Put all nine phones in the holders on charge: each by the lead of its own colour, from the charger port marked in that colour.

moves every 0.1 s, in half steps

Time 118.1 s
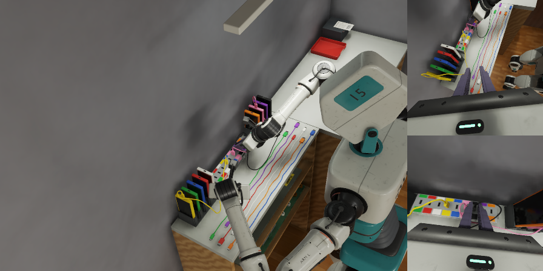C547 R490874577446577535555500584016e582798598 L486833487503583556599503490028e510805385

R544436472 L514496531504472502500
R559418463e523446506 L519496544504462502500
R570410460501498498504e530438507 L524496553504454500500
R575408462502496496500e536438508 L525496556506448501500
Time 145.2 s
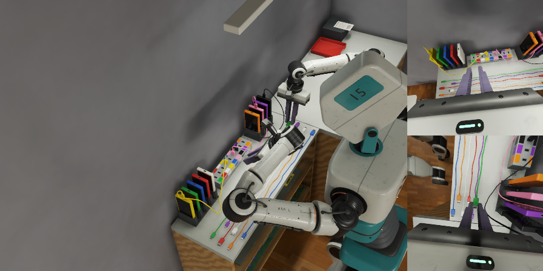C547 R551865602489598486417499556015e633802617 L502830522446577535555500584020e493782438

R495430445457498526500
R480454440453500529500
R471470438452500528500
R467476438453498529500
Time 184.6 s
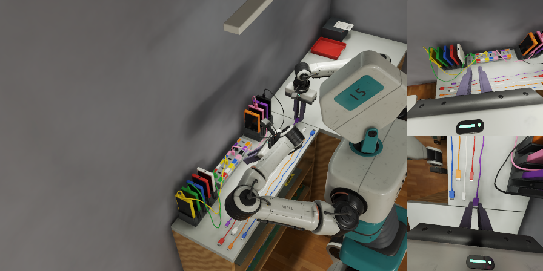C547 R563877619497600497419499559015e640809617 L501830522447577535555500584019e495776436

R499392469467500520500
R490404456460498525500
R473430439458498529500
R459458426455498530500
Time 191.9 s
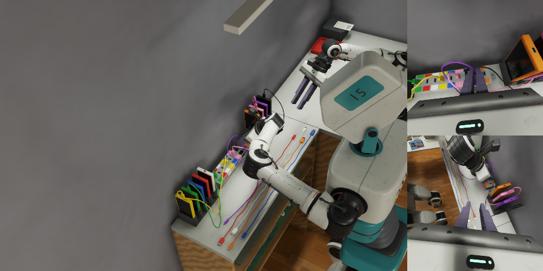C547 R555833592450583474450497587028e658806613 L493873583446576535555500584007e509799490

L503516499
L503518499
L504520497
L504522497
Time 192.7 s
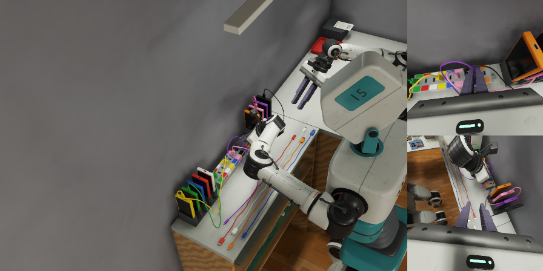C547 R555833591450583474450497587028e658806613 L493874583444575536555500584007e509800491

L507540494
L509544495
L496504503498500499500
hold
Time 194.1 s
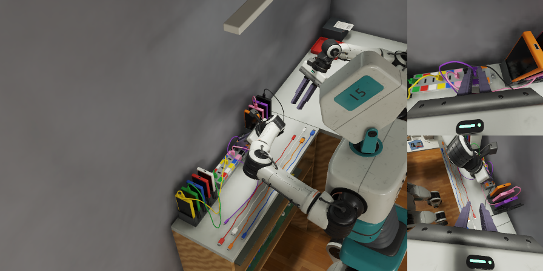C547 R555833592450583474451497587028e658806613 L493875583444575536555500584016e509800490

R477496474500528504500 L542442471
R469496463500538504500 L556424464
R462496458498546504500 L563414459
R459494455498552504500 L566412453497502501500
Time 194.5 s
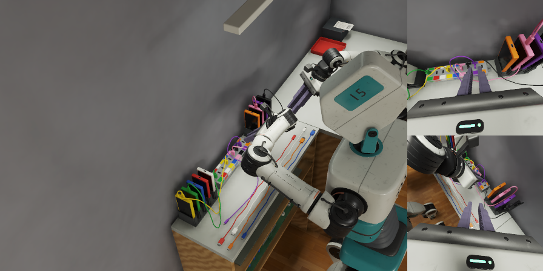C547 R548832584443581489477497597020e653805614 L505859575444575537555500584016e508789486

R458494454499554506500 L556420440494510499504
R458494454499554506500 L536434418488520497500
R457494451497552505500 L516448399480532495500e461452403
R457494451497552505500e362460489 L500460390477540494500
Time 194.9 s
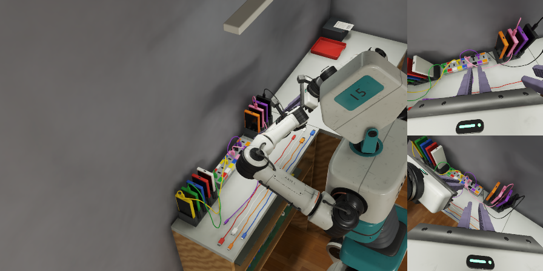C547 R540831575440579510511496599020e629801617 L513845561449577538564504577016e503778473

R459492456497552507500 L489474387475544493500
R463492461499548506500 L472486385473546492500
R470496466498538504500 L456498391472546494500
R479498475498528504500e432472466 L442508396474546494500
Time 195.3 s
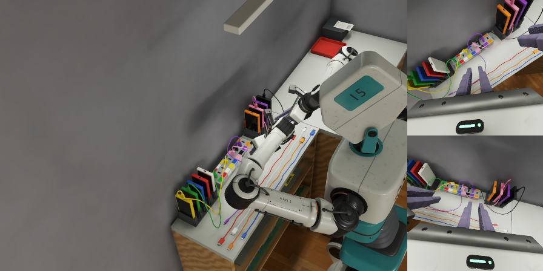C547 R530830565444577532548499588020e602793610 L507840534467587537588513546020e494778444

R489500486499516502500e466472478 L436514400475546493500
Re489486490 L436516400475544493500
L435516399474544494500
R502500501500500500500 L434516401474546494500
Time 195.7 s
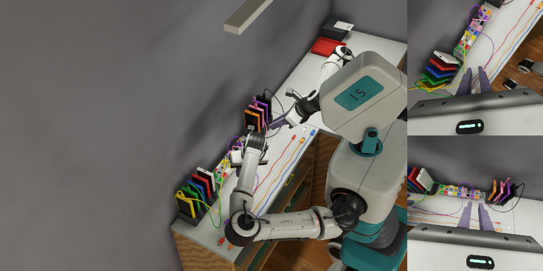C547 R529830564446576536554499584020e598789607 L493843513483594529598514512020e494787419

L435522403474546494500
L437532407474546494500e510520460
L446552417474548494500e505520476
L457578436474548494500e496522498
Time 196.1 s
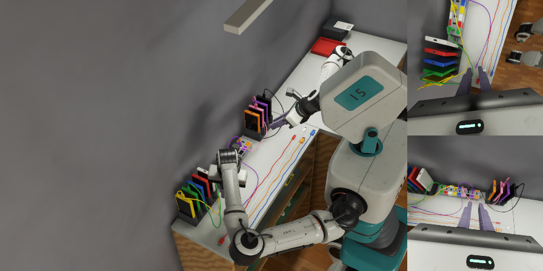C547 R529829564446576536555499584020e598789607 L480850493495599514597508475020e496792410

L469598453476544495500
L478604466479536497500
L486590478487524499500
L493568490496512500500
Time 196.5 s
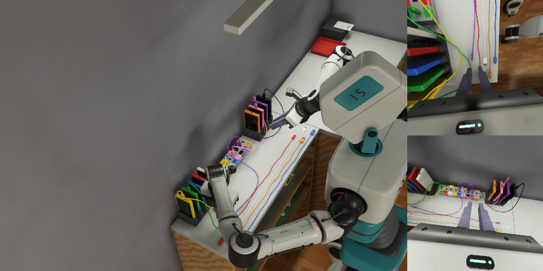C547 R529829564446576536555499584020e598789607 L475871485501600500587499450020e494799412

L498542499
L499518502499500502500
hold
hold
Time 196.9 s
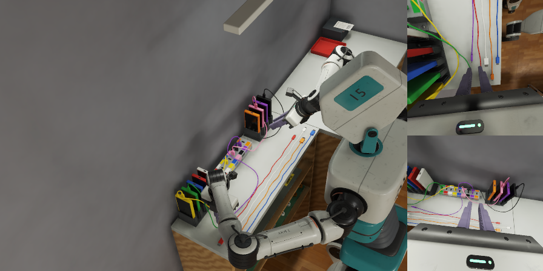C547 R529829564446576536555499584020e598789607 L474877484500600499586499449020e493801413

hold
hold
L501514512500510500500
L501530522500520500500
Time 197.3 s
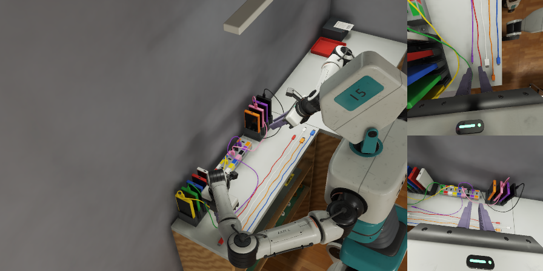C547 R529829564446576536555499584020e598789607 L474878485500600500584500446020e493801414

L501538522500520500500
L501538518502516501500
L499534511502510501500
L498530504
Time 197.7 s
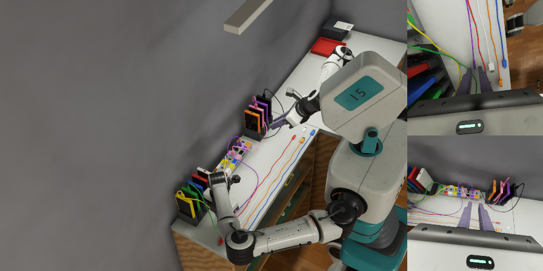C547 R529829564446576536555499584020e598789607 L474887489500600500577500436020e491804418

L499518502
hold
L502504501501500498480
hold
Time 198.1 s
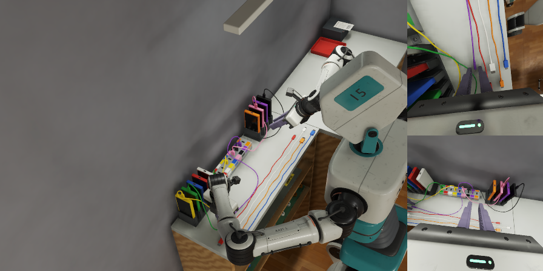C547 R529829564446576536555499584020e598789607 L474888489500600500577500436020e491805418

hold
hold
L504504497498500499500
hold
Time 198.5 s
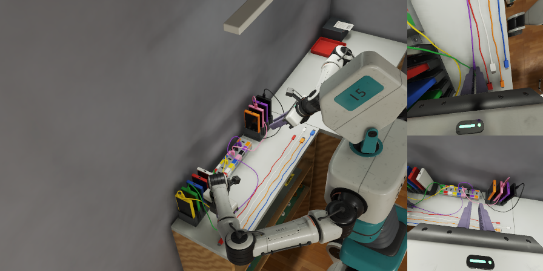C547 R529829564446576536555499584020e598789607 L474888490500600500577500436006e491805418

hold
hold
L504474497
L506442496502500496500e505472489
R500500500 L512412497512498492500
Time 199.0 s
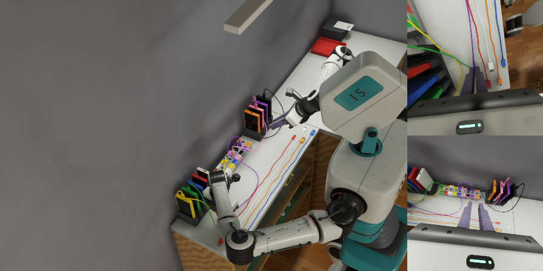C547 R529830564446576536555499584020e598789607 L475884489500600500577500436006e492802417

R498500499500498500505 L525396498521498483500
R495498491500488500500 L534392503531498477500
R492498483500478500500 L540402514537498473500
R488498474500464500500 L542430528541498468500
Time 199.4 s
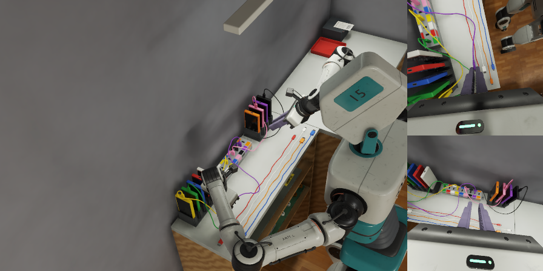C547 R528829562444576532549499587020e599790607 L480862490513597518578502438006e497800405

R485496466500454500500 L541458541542498467500
R482496463498448499500 L539474549544498467500e512522475
R481496460498446499500 L538478551544496467500e514518474
R481494460499446502500 L538478551544496467500
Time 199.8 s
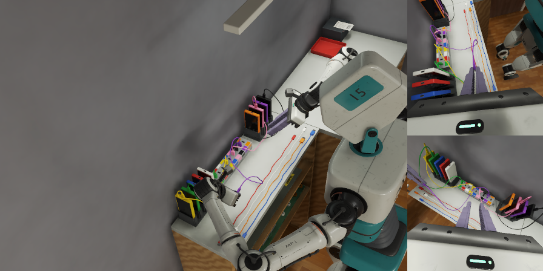C547 R524828554436577508512500599025e605795611 L490852500536578551580502440006e500803399

R481494460499446502500 L538478551546498468500
R481494460500446500500 L538478551546496468500
R482496458500446500500 L541480550544496467500
R482494458500444500500e494512499 L541478550544498467500
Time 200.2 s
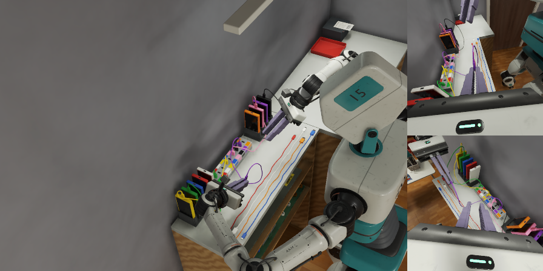C547 R520827545438577482472500596025e607800612 L499848511550547573582502442006e501811396

R481494460500444500500e483512494 L538478551544498467500
R481496460500446500500 L534480546541496468500
R481496460499446502500 L532482541537496473500
R481494460499446502500 L525486532529498480500
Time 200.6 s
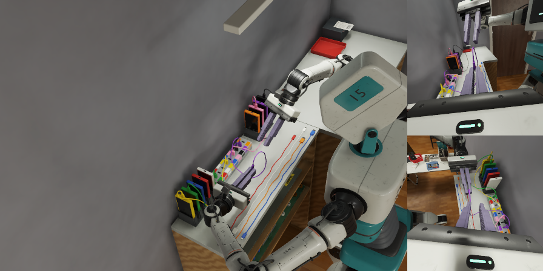C547 R516826536451576458436500576025e601803610 L507843521555511583583500445006e501820399

R482498458500448500500 L517490521519498487500
R478516457502462501500 L507496510510500493500
R475534455502480501500 L504498502504500497500
R477540463
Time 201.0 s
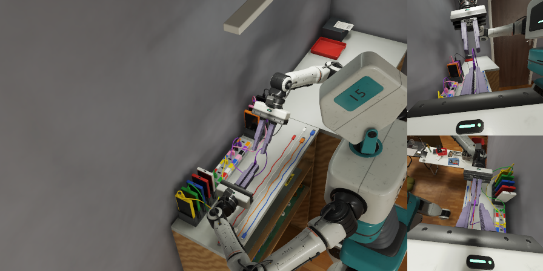C547 R512828528464577447417500556025e590807605 L509842524555500583583500445006e500824400

R480534471499498502500
R486532478
R489526482
R492516488
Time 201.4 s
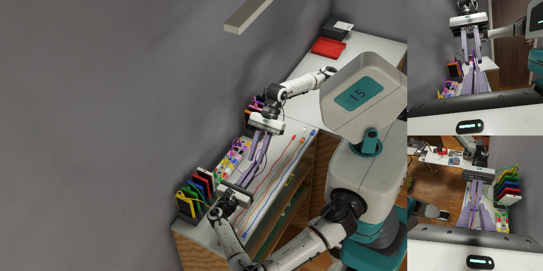C547 R508836522465576446416500554025e587810602 L509842524555499584584500445006e501824400

R497506496500500500475
R499500502
hold
hold
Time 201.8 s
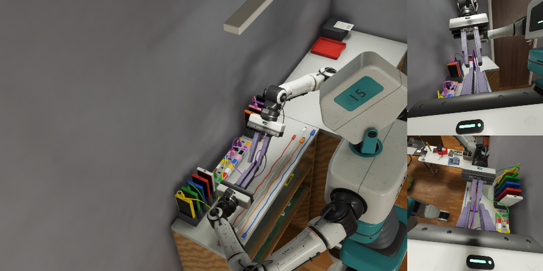C547 R507837521465576446416500554025e586810602 L509842524555500584584500445006e501824400

hold
hold
L500500500
R500500500
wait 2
L500500500500500500513
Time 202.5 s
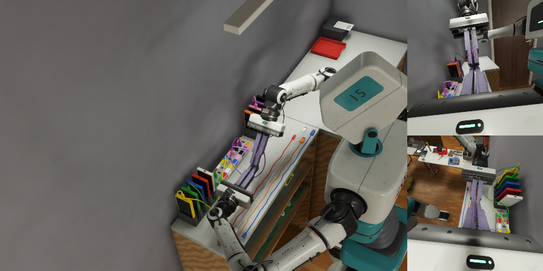C547 R507837521465576446416500554006e586810602 L509842524555500584584500445006e500824400

hold
hold
hold
hold
hold
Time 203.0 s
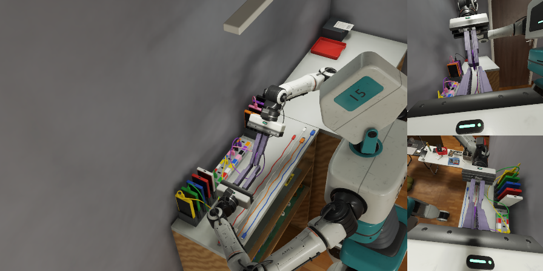C547 R507837521465576446416500554006e586810602 L509842524555500584584500445019e500824400

L494500493
L486500478
R500500500500506500500 L481500469
R499500502500518500500 L482500472
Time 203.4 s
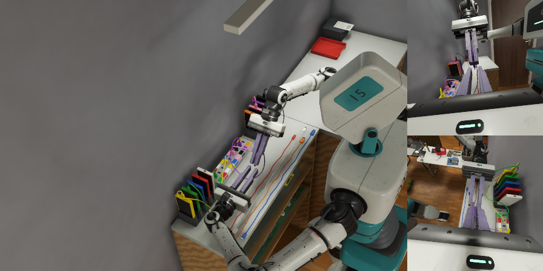C547 R507837521463576447418500557006e586810602 L506842519555500584584500445019e502823398

R499500502500530500500 L487500481
R499500502500542500500
R500500504500550500500
R500498504500554500500
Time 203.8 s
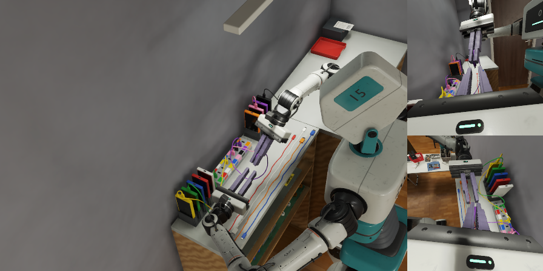C547 R507837522448576462441500581006e588806604 L505842517555500584584500445019e502823397

R498498504500554500500
R498500504500554500500
R498500504498556499500
R500500504498556499500
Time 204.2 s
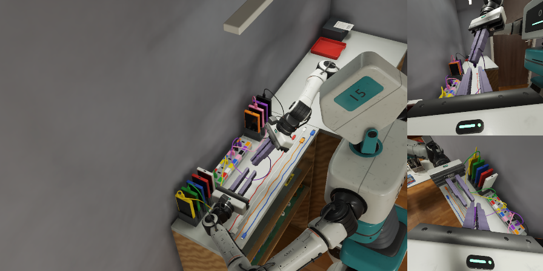C547 R507837523438576482473500596006e584800600 L505842518555500584584500445019e502823397

R500500504500556500500
R500502504501556498500
R498500504500556500500
R499500502500554500500
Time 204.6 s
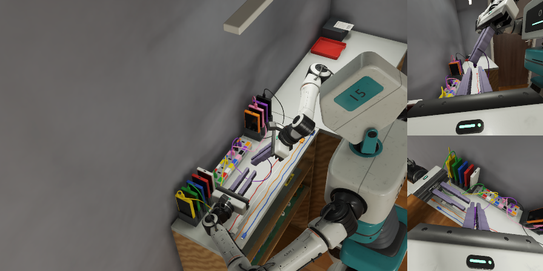C547 R507837524436576509514500599006e573794588 L505842518555500584584500445019e502823397

R499500502500552500500e458472434
R500500504500550500500e470458437
R500500504500540500500e482454448
R501500503500528500500e494456462
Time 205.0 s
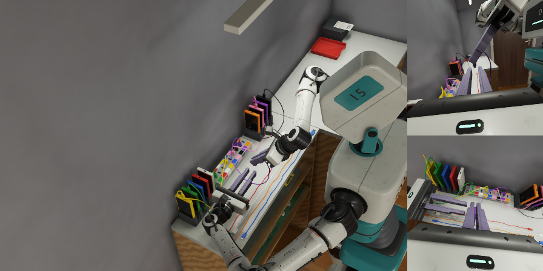C547 R507837524444576533550500586006e566786575 L505842518555500584584500445019e502822397

R500500500498516499500e498468475
R500500500498506499500
hold
R500500500500500500500
